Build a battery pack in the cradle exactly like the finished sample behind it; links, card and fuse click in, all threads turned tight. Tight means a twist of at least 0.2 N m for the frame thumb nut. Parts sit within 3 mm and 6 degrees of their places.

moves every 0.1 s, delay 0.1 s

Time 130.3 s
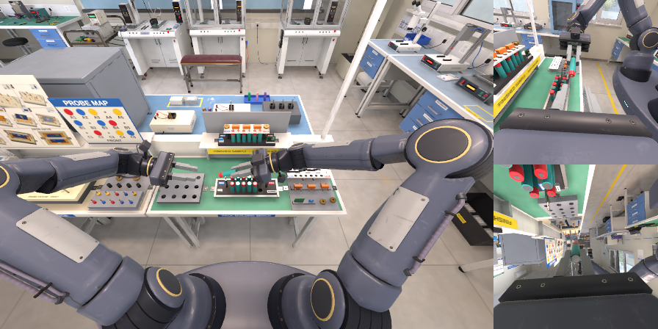C551 R486626345411546499501500400017e576550296 L452625341592539501501500400030e398552278 E500550

R525509509500500470500 L482508500500500530500
R526508509500500470500 L481508499500500530500
R528508509500500470500 L480507499500500530500
R527507508500500470500 L481506499500501529500
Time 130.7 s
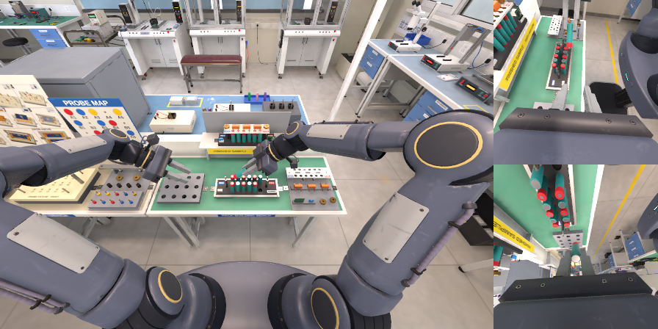C551 R496630349438578499501500400017e565543291 L444628341568573500501500400030e407544272 E500550

R527508508500500469500 L480505499500501530500
R525509507500500470500 L479505499501500530500
R522511505500500472500e466499505 L478504498501500530500
R517513503500500475500 L479503499500500529500
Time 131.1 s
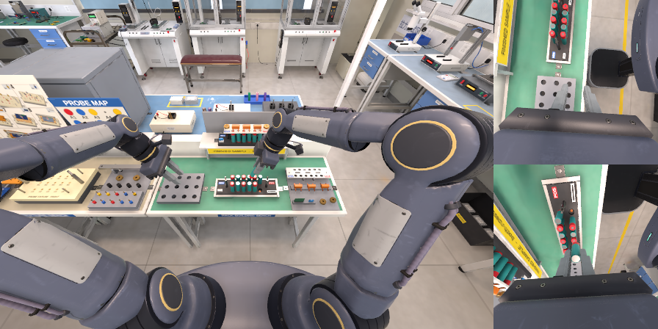C551 R507633353475597500501500400017e554541291 L435631341533594500500500400030e412541270 E500550

R510513501500500481500 L482502500500500525500
R506511500500500487500 L487501500500500519500
R503507498500500493500 L493500499500500511500
hold
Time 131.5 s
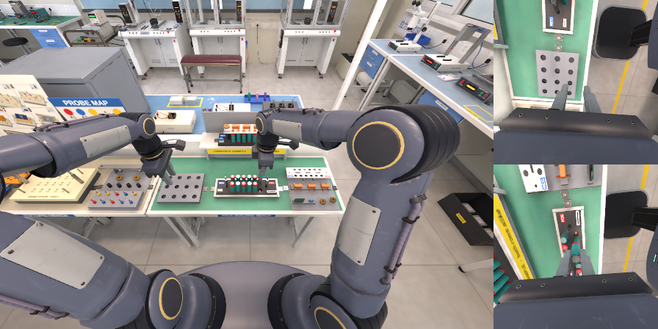C551 R511637354498600500500500400017e546542293 L429631341504600500500500400030e414540270 E500550

L500500498500500501500
hold
hold
hold
R501510499
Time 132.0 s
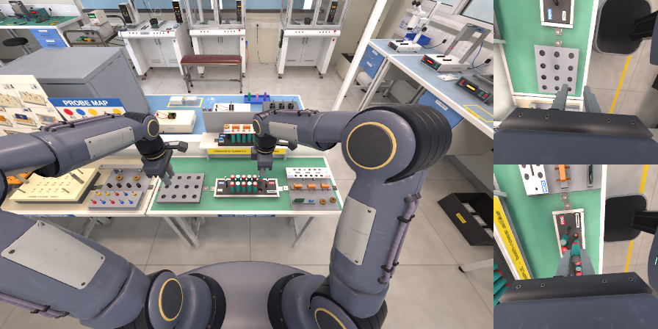C551 R511638354500600500500500400017e545542293 L428632341500600500500500400030e415540271 E500550

R502521499
R502532499499499499500
R501535499
R500533499500500500500
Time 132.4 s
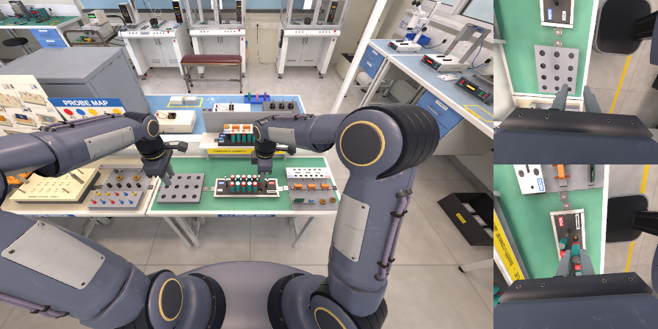C551 R512646354500600500501500400017e544544297 L428632341500600500500500400030e415540271 E500550

R501525499
R501516499
R501512498
R500508499
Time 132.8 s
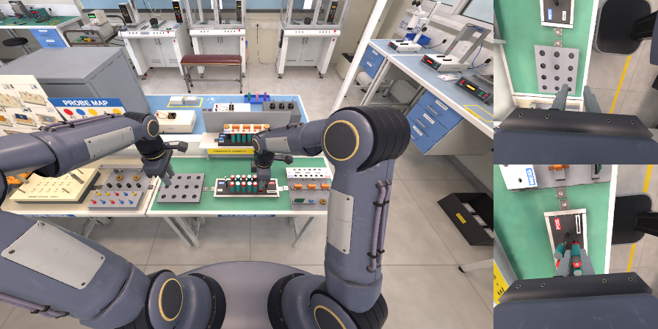C551 R512657354500600500501500400017e541548302 L428632341500600500500500400030e415540271 E500550

R501505499
R501502499
hold
hold
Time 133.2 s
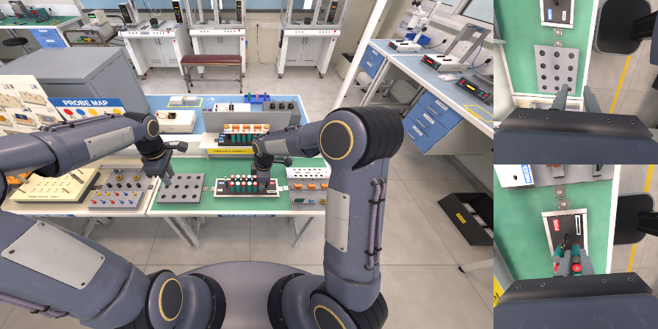C551 R512660354500600500501500400017e541549303 L428632341500600500500500400030e415540271 E500550

R500502499
R500504499500500500510
R501503499500500500508
hold
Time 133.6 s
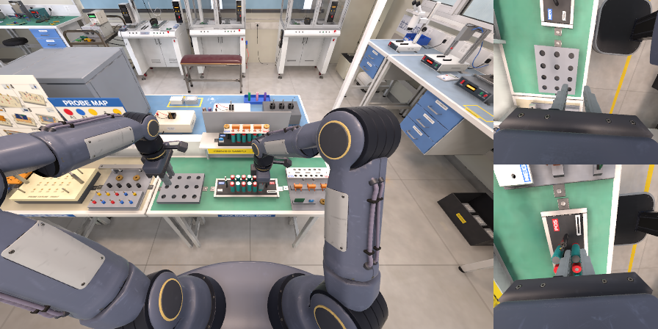C551 R511661354500600500501500400017e540549303 L428632341500600500500500400030e415540271 E500550

hold
hold
hold
hold
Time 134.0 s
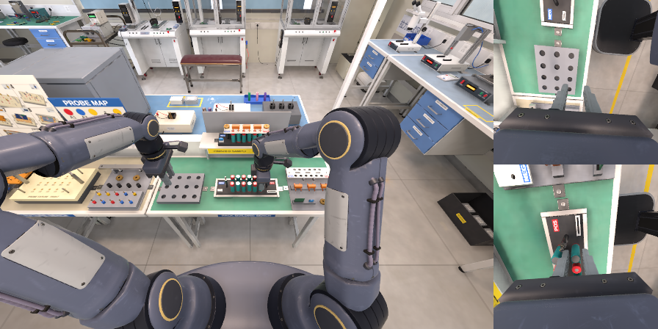C551 R512661354500600500501500400025e540549303 L428632341500600500500500400030e415540271 E500550

hold
R501487499
R503475500500500500540
R513469505500500500540
R526474509500500500540
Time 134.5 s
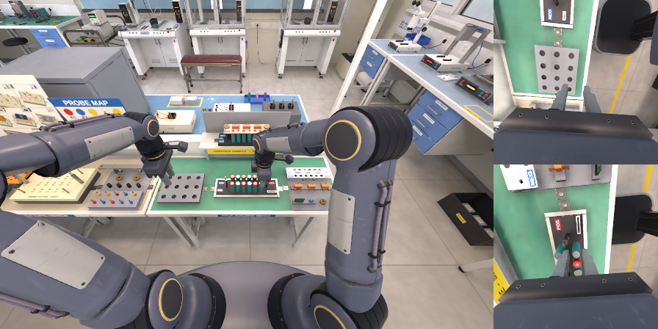C551 R513653354500600500501500400025e543546300 L428632341500600500500500400030e415540271 E500550

R539483515500500500540
R546495518500500500540
R549505520500500500531
R549509520
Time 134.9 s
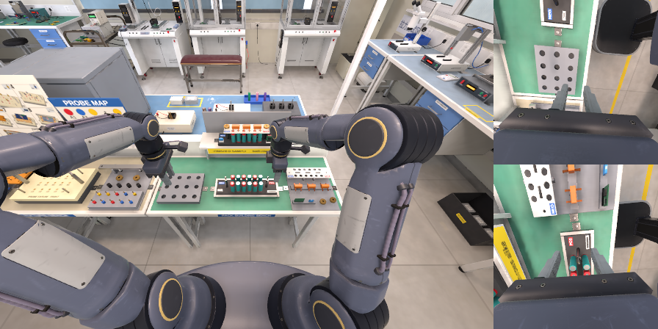C551 R530650362500600500501500400065e552547301 L428632341500600500500500400030e414540271 E500550

R551511519e516511513
R549512518
R548513519
R549515520 L500499499
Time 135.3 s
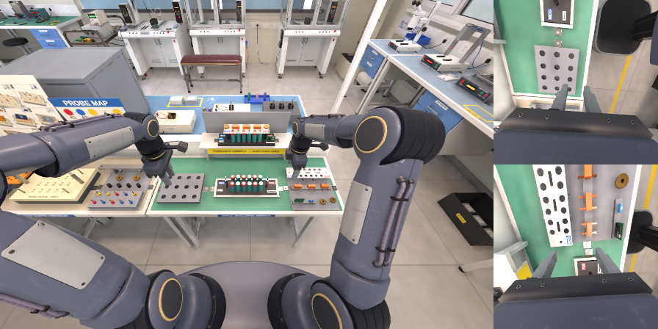C551 R548654369500600500501500400076e557550305 L428632341500600500500500400030e415540271 E500550

R547517519
R543519517
R529522511
R516523505
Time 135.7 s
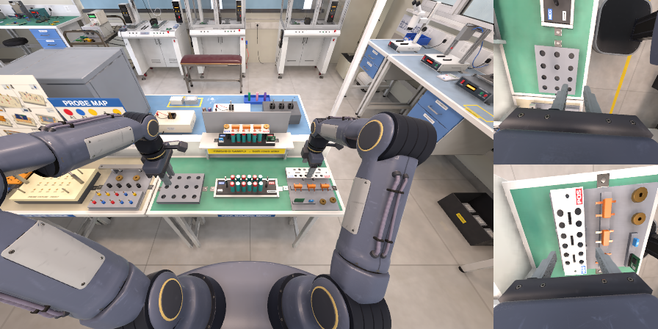C551 R566662377500600499501499400076e565558311 L428632341500600500500500400030e414540270 E500550

R506516501
hold
R500499500
hold
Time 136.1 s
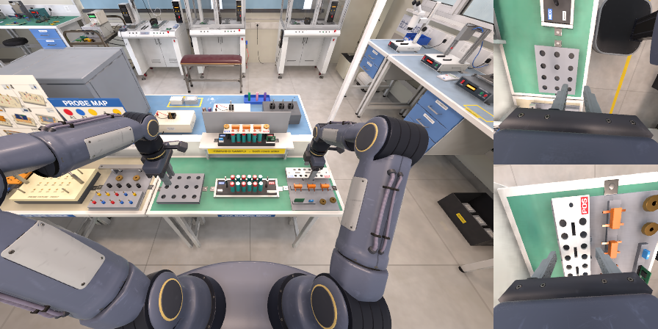C551 R569667378500600500501500400076e567562314 L428632341500600500500500400030e414540270 E500550

hold
hold
R500504499
R499508499
R499511499
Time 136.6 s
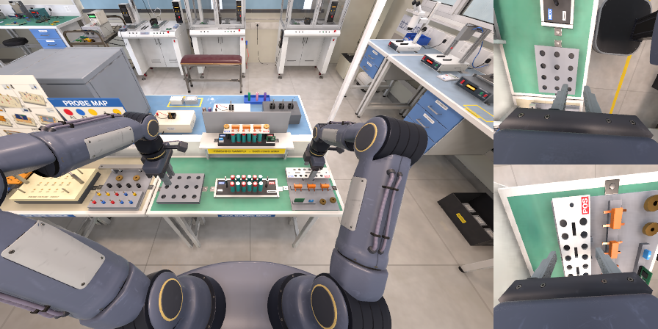C551 R569669378500600500501500400076e567563315 L428632341500600500500500400030e414540270 E500550

R500509499
R500505499
R500502499
R500500499
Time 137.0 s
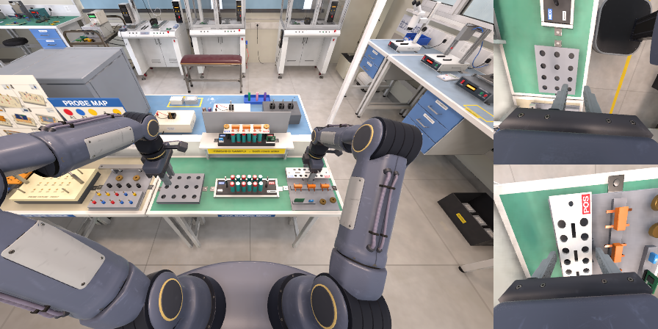C551 R568672378500600500501500400076e567564316 L428632341500600500500500400030e414540270 E500550

R500499499500500500460
R500499499500500500460
R500499499500500500460
hold
R500499499500500500460
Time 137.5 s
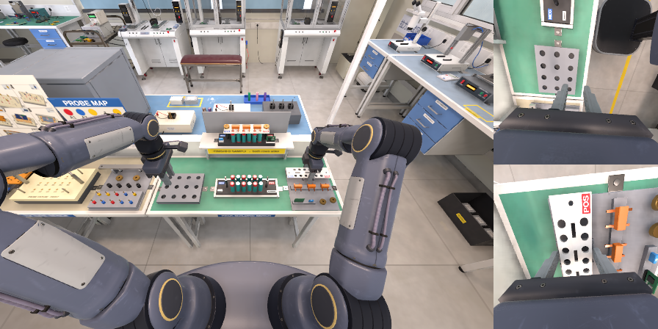C551 R568672378500600500501500400060e567564316 L428632341500600500500500400030e414540270 E500550

R500499499500500500490
R500499499500500500490
R500499499500500500490
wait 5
R500493499
R499485499
R491474497
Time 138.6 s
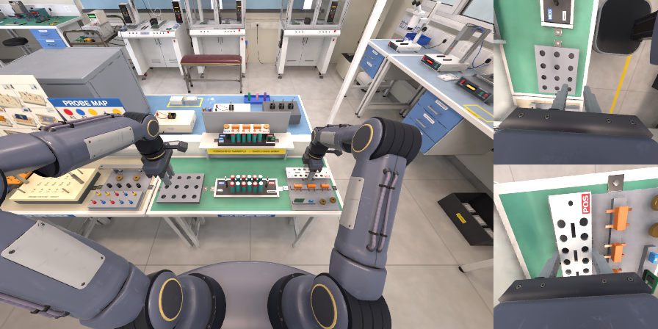C551 R568671378500600499501499400059e567564316 L428632340500600500500500400030e414540270 E500550

R482467495
R471464491
R463464489
R457470488e479481485
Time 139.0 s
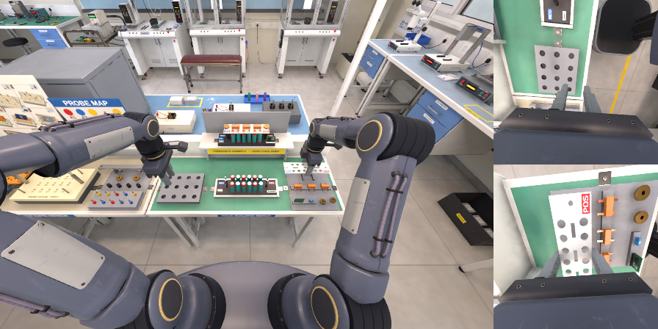C551 R560657375500600500501500400059e562555308 L428632340500600500500500400030e414540270 E500550

R453478486
R449487486
R448493485
R446498484
